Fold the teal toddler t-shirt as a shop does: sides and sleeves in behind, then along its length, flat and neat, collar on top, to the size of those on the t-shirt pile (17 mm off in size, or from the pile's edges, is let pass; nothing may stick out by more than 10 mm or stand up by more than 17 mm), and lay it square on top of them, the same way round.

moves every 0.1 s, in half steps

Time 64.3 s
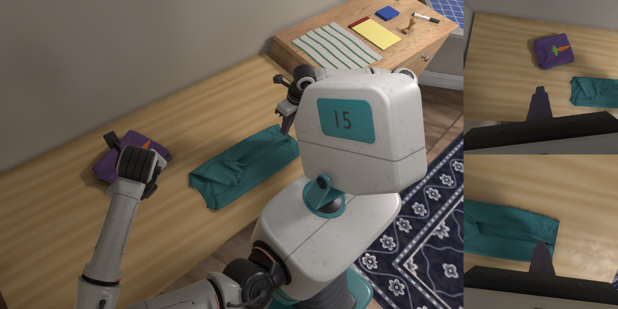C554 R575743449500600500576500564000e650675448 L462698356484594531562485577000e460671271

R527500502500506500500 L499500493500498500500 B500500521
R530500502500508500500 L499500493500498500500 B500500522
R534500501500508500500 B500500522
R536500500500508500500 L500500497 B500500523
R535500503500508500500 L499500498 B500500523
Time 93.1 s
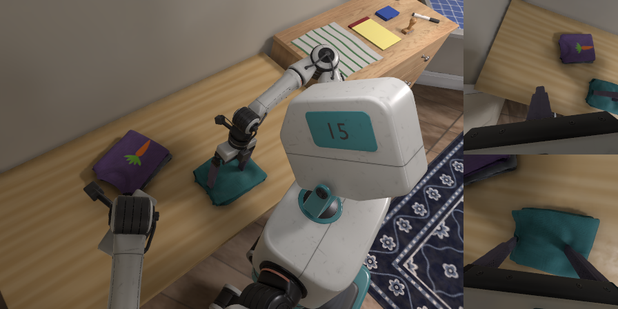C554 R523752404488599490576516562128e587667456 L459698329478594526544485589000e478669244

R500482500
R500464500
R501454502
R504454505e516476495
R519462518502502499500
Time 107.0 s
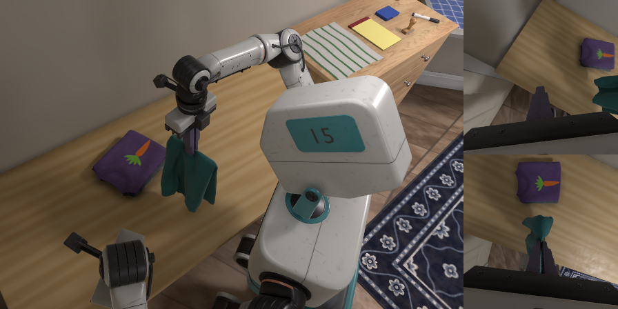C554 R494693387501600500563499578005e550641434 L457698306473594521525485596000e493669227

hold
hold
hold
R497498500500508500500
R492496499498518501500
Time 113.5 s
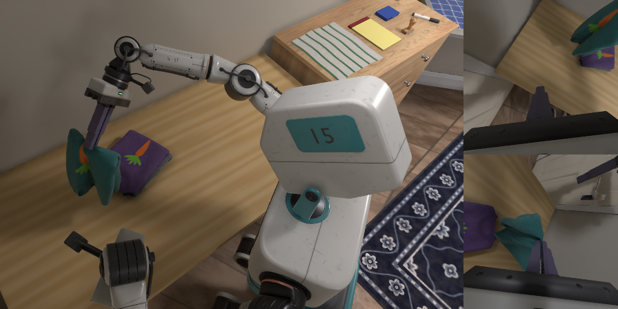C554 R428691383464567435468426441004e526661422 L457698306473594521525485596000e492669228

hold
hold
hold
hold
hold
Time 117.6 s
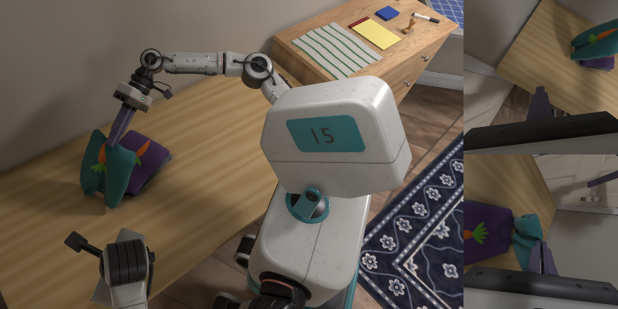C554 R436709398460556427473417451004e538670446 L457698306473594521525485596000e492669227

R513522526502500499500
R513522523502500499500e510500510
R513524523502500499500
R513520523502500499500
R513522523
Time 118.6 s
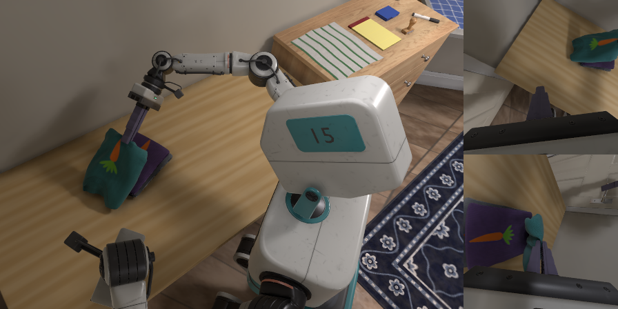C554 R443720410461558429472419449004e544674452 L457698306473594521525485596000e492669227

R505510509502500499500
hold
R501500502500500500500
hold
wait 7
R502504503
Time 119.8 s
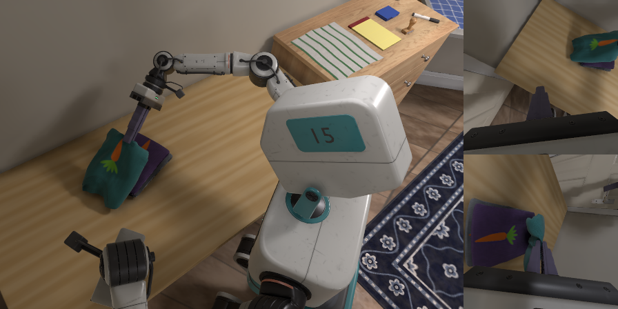C554 R443722412461559429472419448004e544675452 L457698306473594521525485596000e492669227

R505508509
R508512514
R508514517
R508514517
R510514515
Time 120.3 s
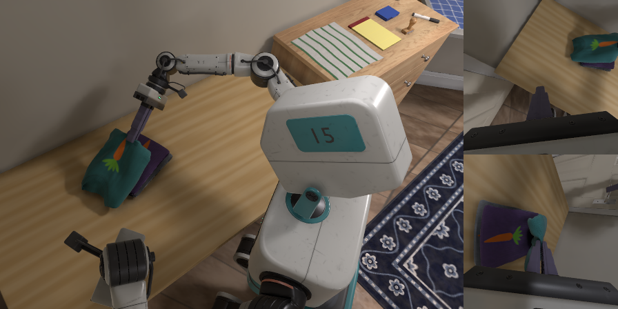C554 R445725415462559429472419448004e545677454 L457698307473594521525485596000e492669227

R511516517
R509516518
R509516518
R508514517
R508514517
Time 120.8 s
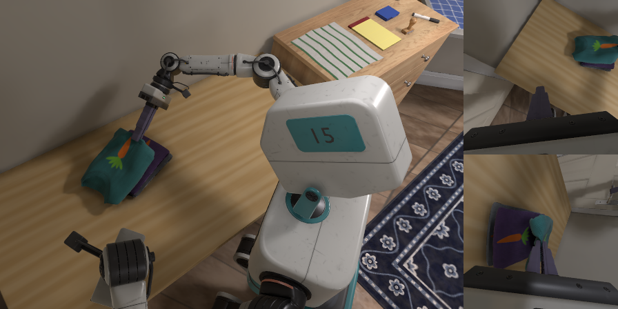C554 R448729420461559429472419448004e547679456 L457698306473594521525485596000e492669227

R511516517
R511516517
R510516515
R507514515
R507514515
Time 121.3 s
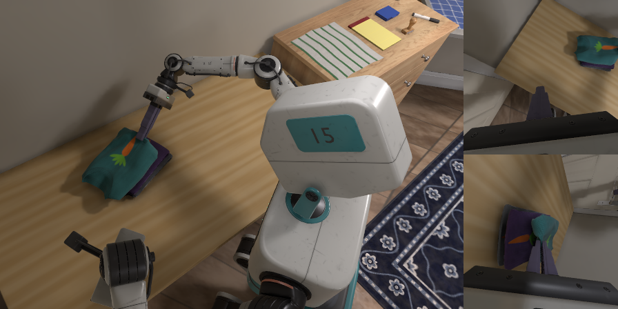C554 R450734424461559429472419448004e549682458 L457698306473594521525485596000e492669227

R506510511
R505508506
R502504503
hold
hold
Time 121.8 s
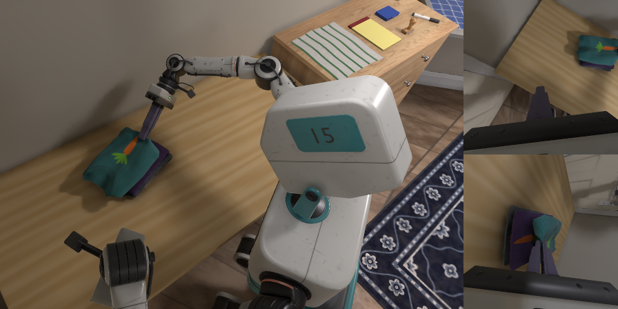C554 R451735426461559429472419448004e550683458 L457698306473594521525485596000e492669227

hold
R503498498
R509498495500502500500
R513498495500504500500
R518498494500504500500
R521498494498504501500
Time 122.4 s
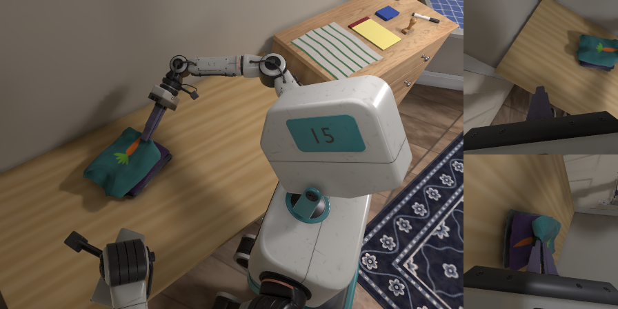C554 R454735425460559430471419449004e554681460 L457698307473594521525485596000e492669227

R519498495498506501500
R521498494500506500500e529482511
R521498494500506500500e530482509
R520498497499506498500e529494511
R520500502499504498500e525496509
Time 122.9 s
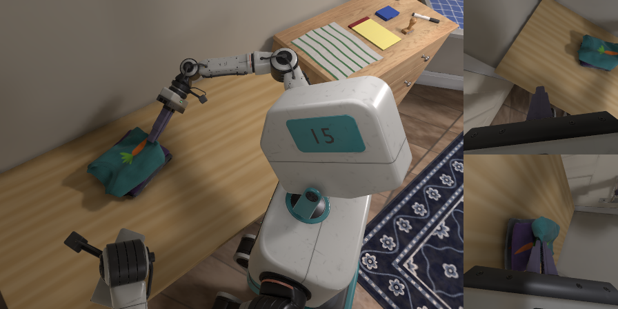C554 R459735423456559432468419451004e562678464 L457698306473594521525485596000e492669227

R519498511e523498507
R518500516
R514502517
R508504517
R500504516500498500500
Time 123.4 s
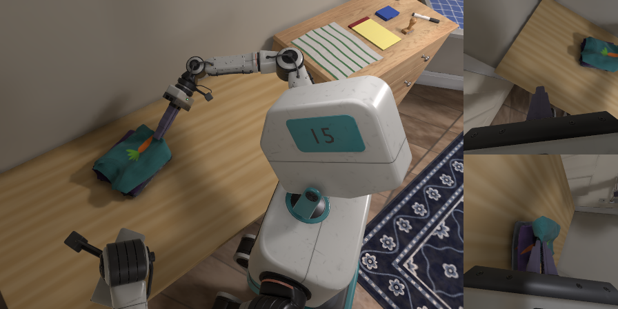C554 R463735427455558432468419451004e566679465 L457698306473594521525485596000e492669228

R491504515500496500500
R487504513500494500500
R486504514500494500500
R484502512500494500500
R484504512
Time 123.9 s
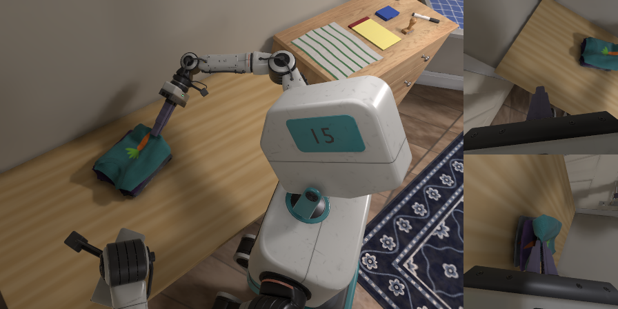C554 R460736431459559430471419449004e560681463 L457698307473594521525485596000e492669228

R483506511502498499500
R482504509
R483504508502498499500
R485504507
R487504503
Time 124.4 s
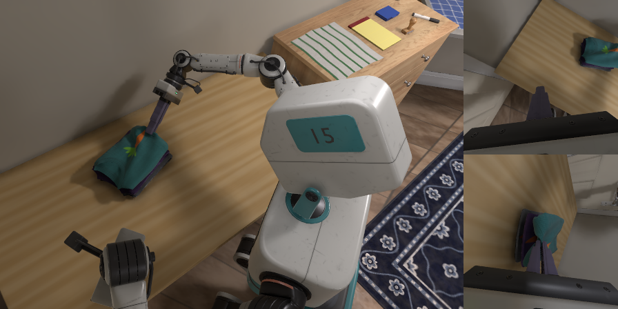C554 R456737433461560430471420448004e553683460 L457698306473594521525485596000e492669228

R491502502500500500500
R494500502
hold
R500500500500500500500
hold
hold
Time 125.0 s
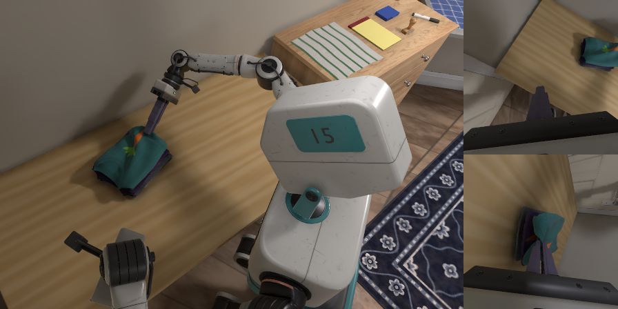C554 R454737434461560430471420448004e551683459 L457698306473594521525485596000e492669228

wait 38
R504502499
R506504498
R509504498500498500500
R512506496
R510508497
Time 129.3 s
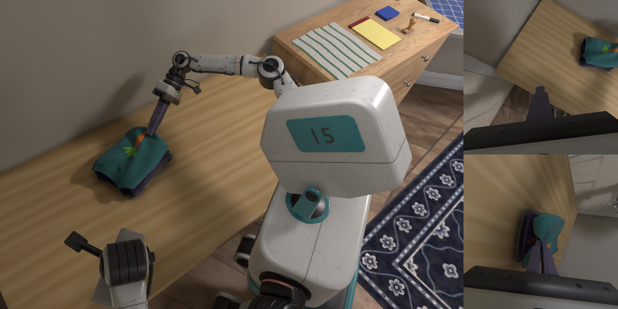C554 R456738433462560430472420447004e553683460 L457698306473594521525485596000e492669228

R504508499
R503512500
R502514499
R500514500
R500512500
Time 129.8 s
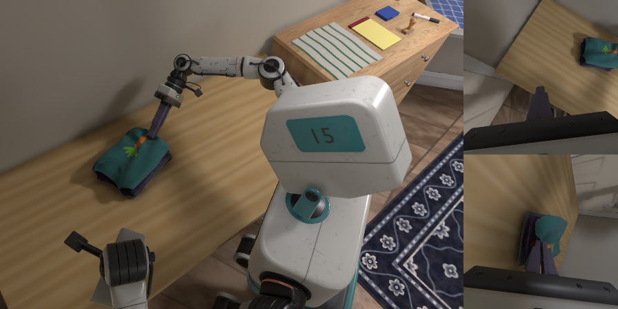C554 R457741433462560430472420447004e553685461 L457698306473594521525485596000e492669228

R500510500
R500508500
hold
hold
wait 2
R500496500500500500516
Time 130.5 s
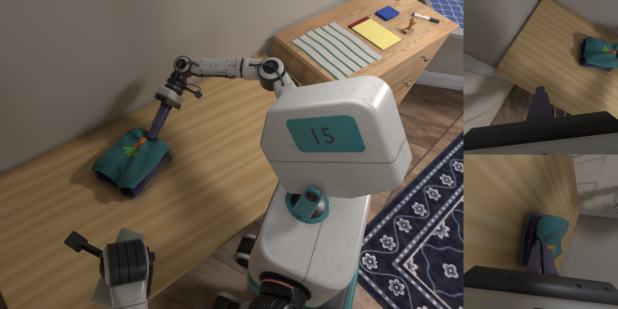C554 R457743433462560430472420447004e553686461 L457698306473594521525485596000e492669228

R499494498
R499492498
R499492498
hold
R500498500
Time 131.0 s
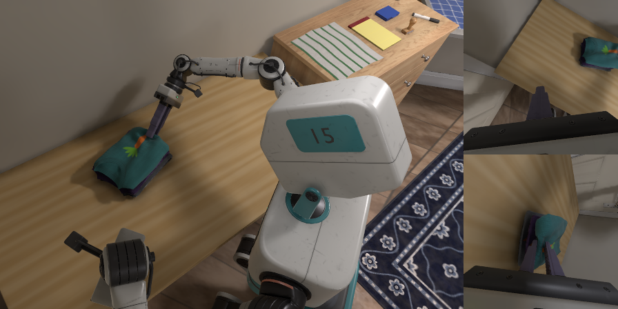C554 R457741433462560430472420447020e553685461 L457698307473594521525485596000e492669228

hold
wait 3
R507492512
R514484524
R517476528
R514472524504498502500
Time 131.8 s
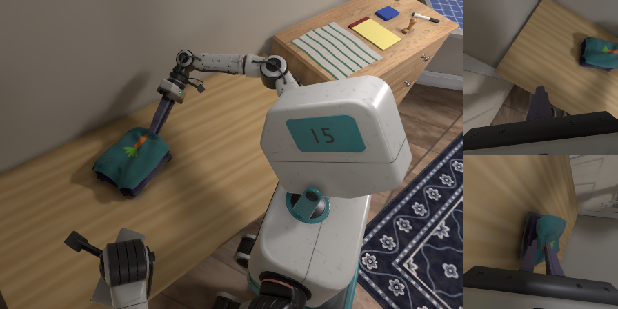C554 R459738437462560430472420447020e555684461 L457698307473594521525485596000e492669228

R508472517512492503500
R505478506522484506500
R502482499528482506500e491462489
R500482497528482506500e490462487
R499482496525482506500e490468487
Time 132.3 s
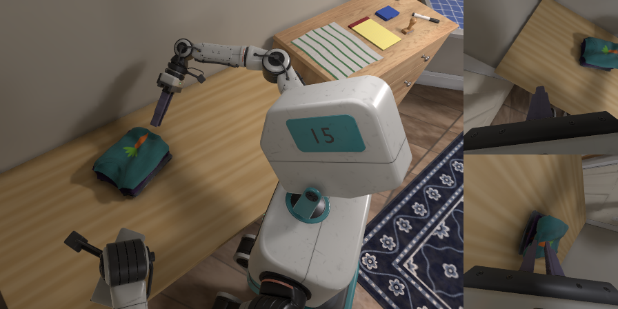C554 R461732439467571438483431430020e554676460 L457698306473594521525485596000e492669228

R499486496525482506500
R499488496525480506500
R498490494523478507500
R495490494521476507500
R494490489519476505500
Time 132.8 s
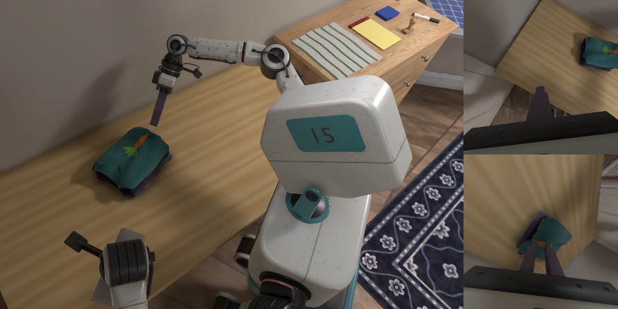C554 R460729437473582449503448415020e551670456 L457698307473594521525485596000e492669227

R493490488518474504500
R492490486518474504500
R489490486519474505500
R488490484519474505500
R489492483519474505500
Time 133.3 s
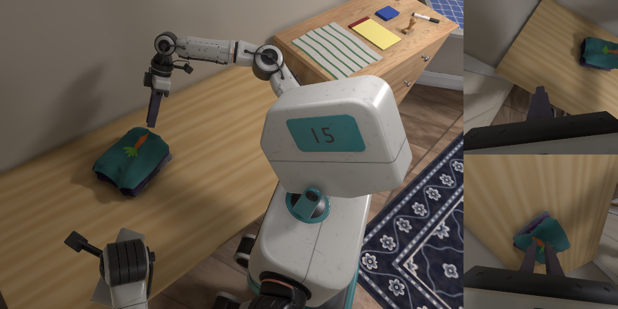C554 R457726434481589459527464411020e545666450 L457698306473594521525485596000e492669227

R488494484518476506500
R488494484518476506500
R489496486519474505500
R489498486518474504500
R489498486515474503500
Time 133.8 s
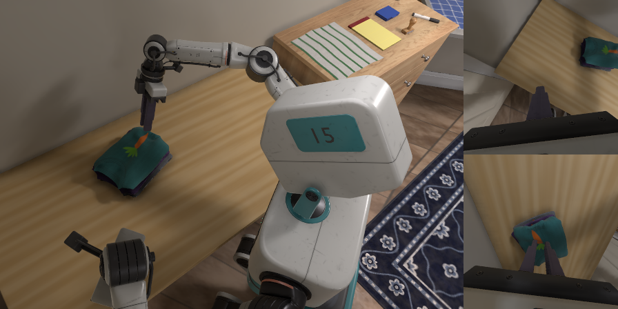C554 R454725429485594471550482415020e540663444 L457698306473594521525485596000e492669227

R490500487515472503500
R490500487514470502500
R492500486511470501500
R490500487511470501500
R493500488511470501500
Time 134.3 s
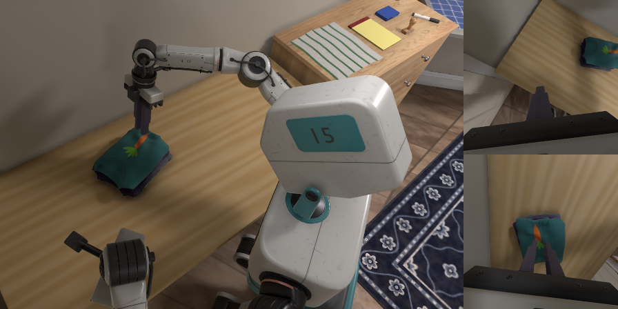C554 R452724426489597478570492429020e534663437 L457698306473594521525485596000e492669227

R492500486511472501500
R491500489511474501500
R493500491511476501500
R495502494508480501500e487494480
R495500494506486501500
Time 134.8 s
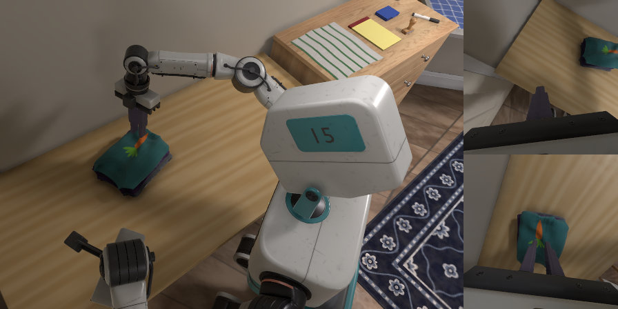C554 R450725423493599487586500450020e530663431 L457698306473594521525485596000e492669227

hold
hold
R500500500500500500500
hold
R503502500
R510504497502500499500
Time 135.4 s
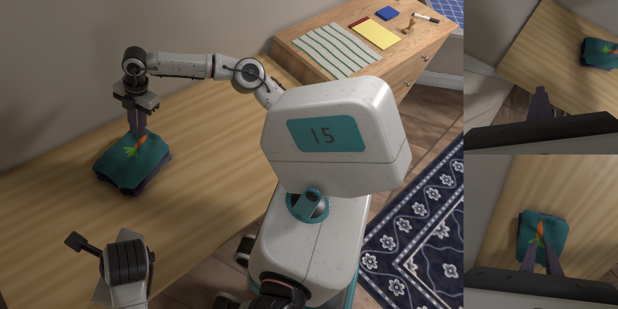C554 R450725422493599488588500452020e529662431 L457698306473594521525485596000e492669227

R519508495506500498500
R528514493510500500500
R535520493512500499500
R532524492513500497500
R525526493512500496500
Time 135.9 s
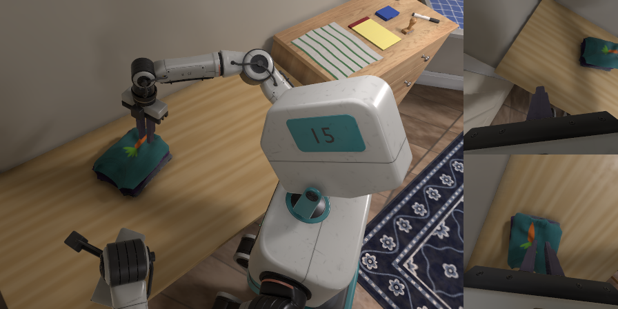C554 R457729421494600497588504452020e535658435 L457698307473594521525485596000e492669227

R519528495509500498500
R513526497506500498500
R507520499
R503516498502500499500
R502510499
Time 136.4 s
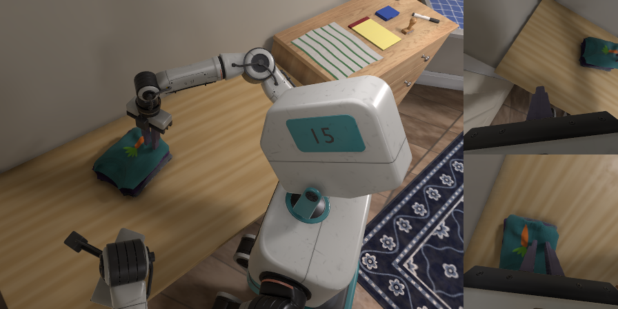C554 R460735420496600502588505452020e535657435 L457698306473594521525485596000e492669227

hold
hold
hold
R500502500
R500508500
R500512500
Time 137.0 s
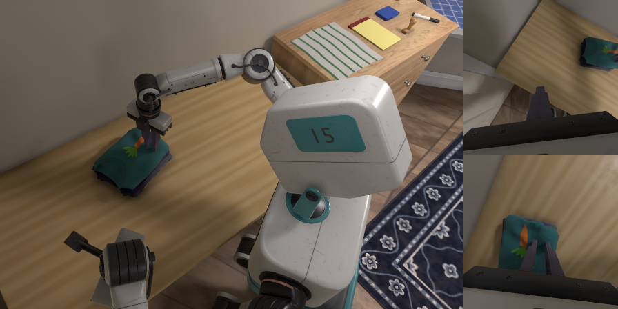C554 R460737420496600502588505452020e535658435 L457698306473594521525485596000e492669227

R500512500
R500512500
R500512500
R500510500
R500510500
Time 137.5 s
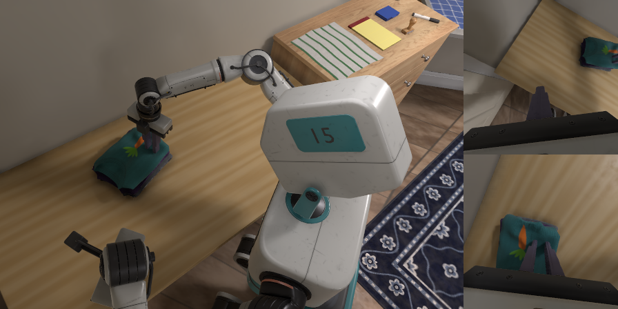C554 R460740420496600502588505452020e535659436 L457698306473594521525485596000e492669227

R500512500
R500512500
R500512500
R500512500
R500512500
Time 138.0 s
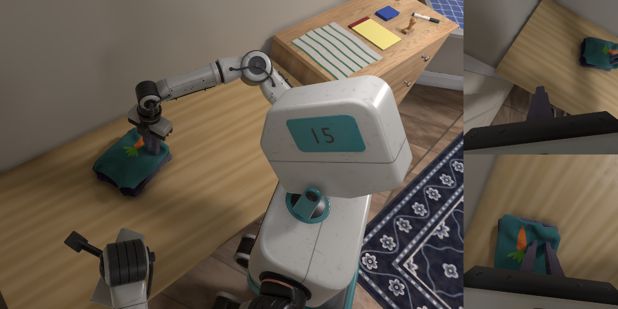C554 R460743420496600502588505452020e534660436 L457698306473594521525485596000e492669227

R500512500500502503500
hold
R500502500500500500500
hold
hold
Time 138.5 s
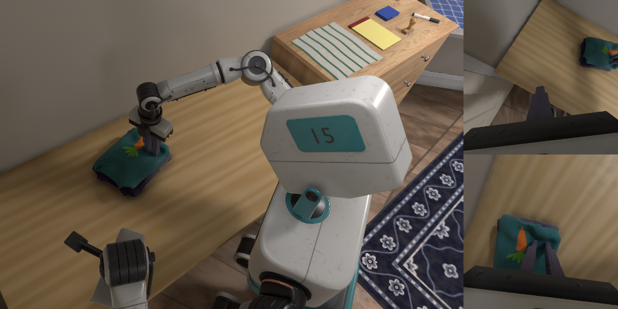C554 R460744420495600502587506452020e535661437 L457698306473594521525485596000e492669227

hold
R488504507499500498530
R477504513
R480502510
R491502505
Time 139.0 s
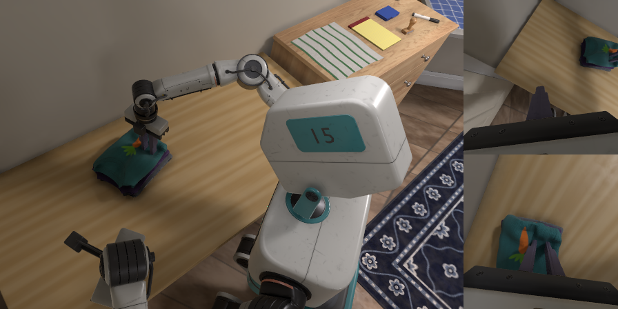C554 R457744421496600502587504452022e532663435 L457698306473594521525485596000e492669227

hold
R500502500502498499500
hold
hold
hold
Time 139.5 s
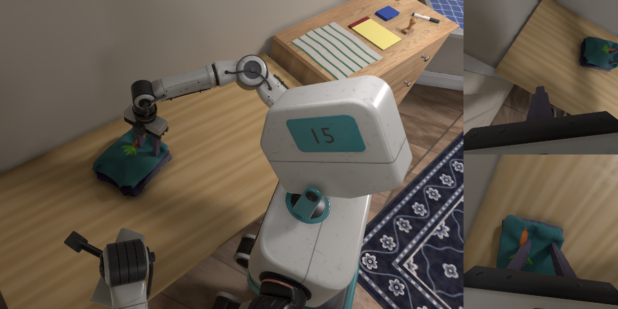C554 R457744422496600502588504452050e532663435 L457698306473594521525485596000e492669227

R486500508501500502530
R474500513
R480500510
hold
hold
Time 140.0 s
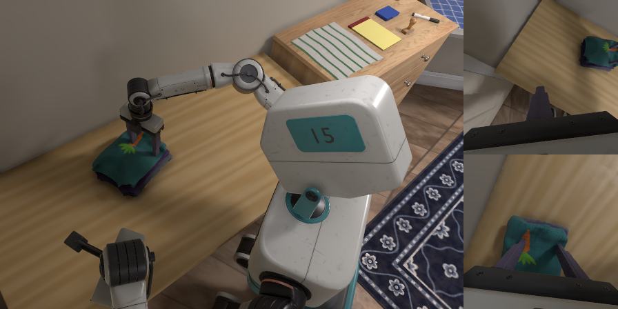C554 R453744423496600503588505452080e530665433 L457698307473594521525485596000e492669228

hold
hold
hold
R486500508498502501532
R476498514
R480500510
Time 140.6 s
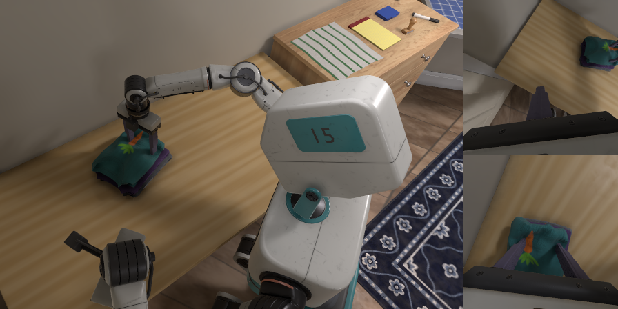C554 R450744425495600502587505451080e528667431 L457698307473594521525485596000e492669227

R491500505501500502500
hold
R500500500
hold
hold
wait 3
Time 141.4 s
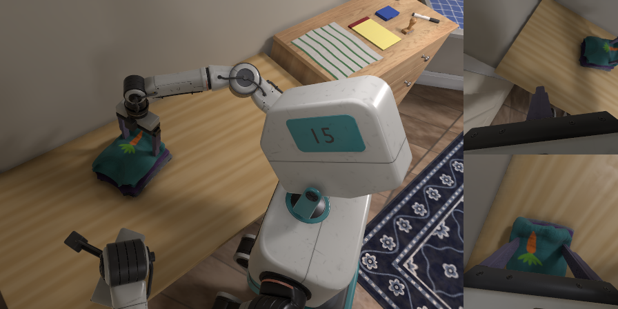C554 R450744425495600502587506452112e528667431 L457698306473594521525485596000e492669227

R500488500499500498500
R501474502498500497500
R501462502497498492500
R501458504497498492500
R505462509
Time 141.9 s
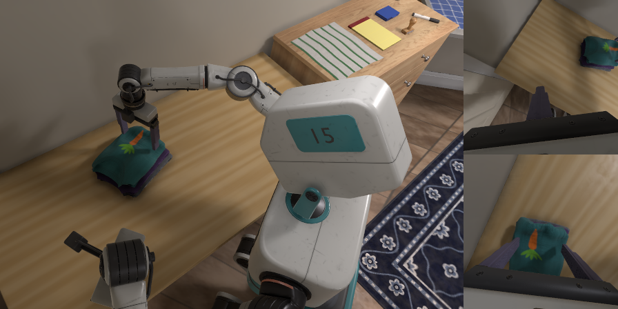C554 R450735426499600500588501452112e526667428 L456698306473594521525485596000e492669227

R511466517
R512474519
R510484515
R505494509
hold
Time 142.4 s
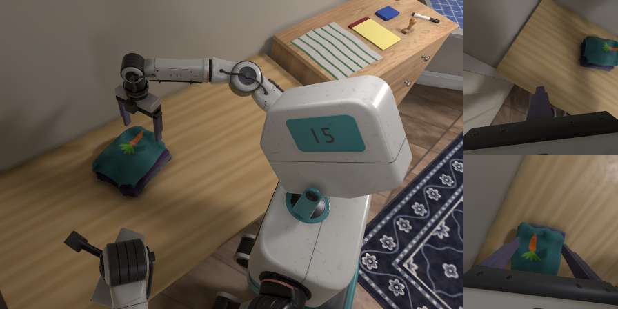C554 R452730430499600500588501452112e528665430 L457698306473594521525485596000e492669227

hold
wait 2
L491508512501504504500
R500500500499500498500 L483518526505508509500
L472528539505512513500
L467534549508514517500
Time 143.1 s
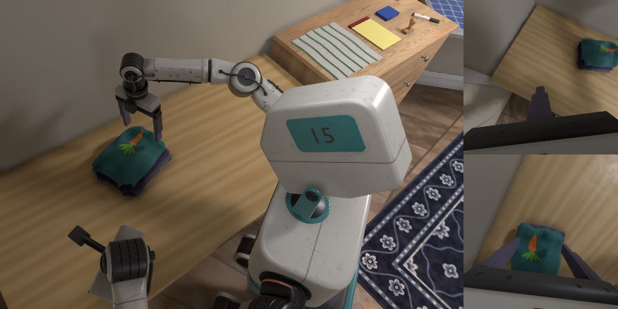C554 R452730430500600500588500452112e527665429 L452703313468591526532485593000e491670228

L464536554508516517500
L464536554509516518500
L464536554508516519500
L464536551508518519500
L465536553509518518500
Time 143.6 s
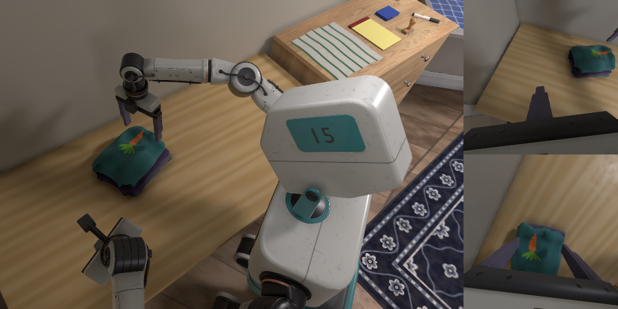C554 R452730430500600500588500452112e527665429 L442713327458582538549486586000e488674230

L465536553509516518500e489510509
L465536553509516518500
L465534553509516518500
L464534551509516518500
L465534553508516519500
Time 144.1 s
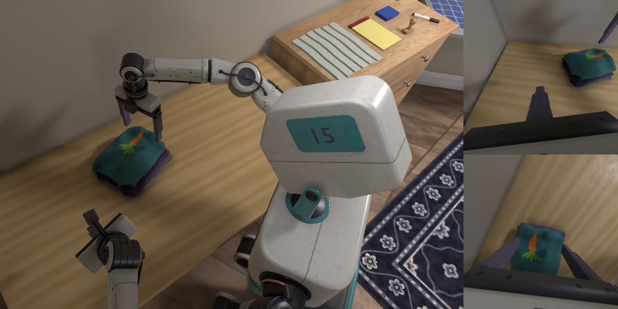C554 R452730430500600500588500452112e527665429 L432723342452572551564489576000e483678234

L465534553508516519500
L465534553509516518500
L465536553509516518500
L467534552508514517500
L467530549508514517500e479516532
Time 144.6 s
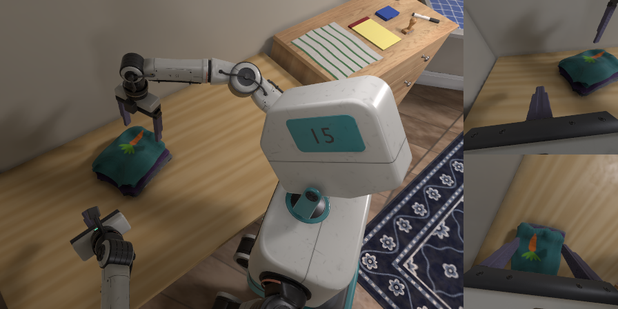C554 R452730430500600500588500452112e527665429 L423732356450559563576496565000e477684241

L471528543507512515500
L479522532504510512500
L484516522505508509500
hold
L497500502
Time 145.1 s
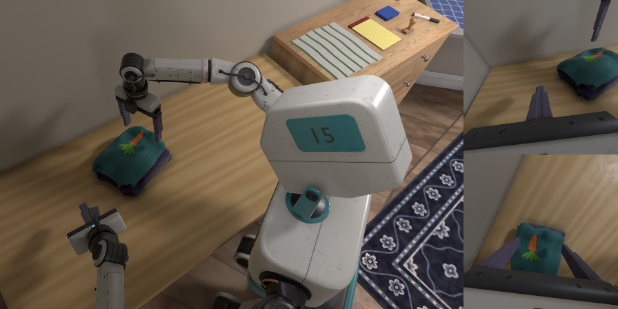C554 R452730430500600500588500452112e527665429 L419737363450553568581500559000e474687246

hold
hold
R499504506500500500486
R500510510
R501518514
R503522513
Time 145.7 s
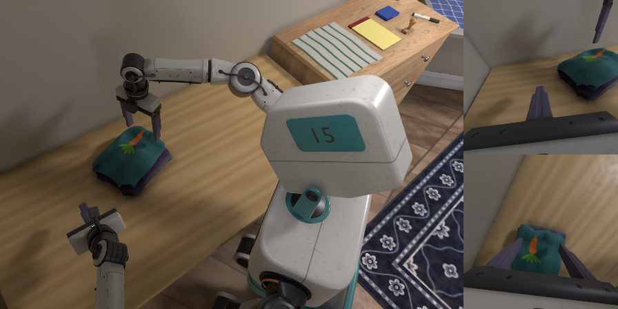C554 R452732432500600500588500452098e527666430 L419736363450553568580500559000e474687246

R500524510
R499524506e503502500
R501524502e501500502
R500522500503500500500e501506504
R500524500e499510506
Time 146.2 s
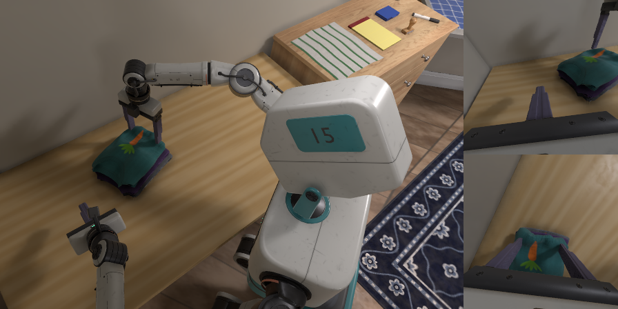C554 R453739433500600500588500452098e528668431 L419736363450553568580500559000e474687246

R500524500e500508503 L500502500
R501518502
R500512500
hold
hold
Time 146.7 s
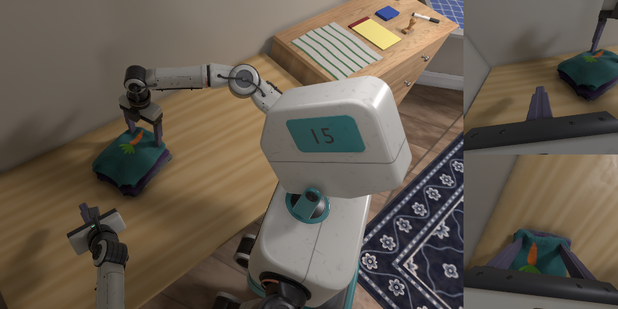C554 R453743433500600501588500452098e528669432 L419737363450553568580500559000e474687246

hold
R500502500
hold
R500504500
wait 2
R500502500
hold
R500504500
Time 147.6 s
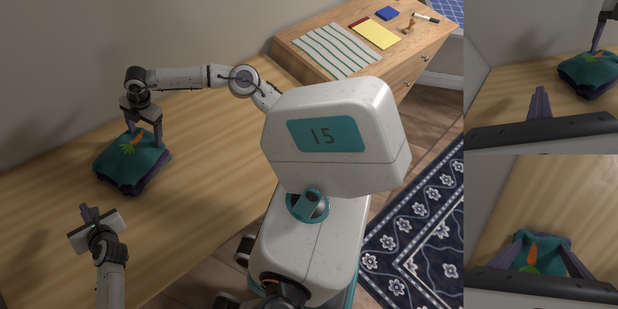C554 R453744433500600501588500452098e528670432 L419737363450553568580500559000e474687246

hold
hold
R500502500
hold
hold
R500504500
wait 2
